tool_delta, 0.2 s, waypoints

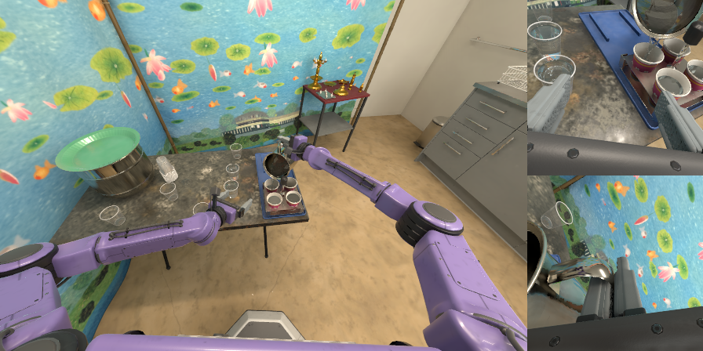R 75 456 636, -60 18 78, 8 -96 28, 8. L -102 567 405, 38 43 82, 91 0 -42, 94. Base. Head 2 47. Camera 718, 0 73 68, 100 0 0

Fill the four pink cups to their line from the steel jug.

R502502498499500498492 L500500499500500499500 B500500500
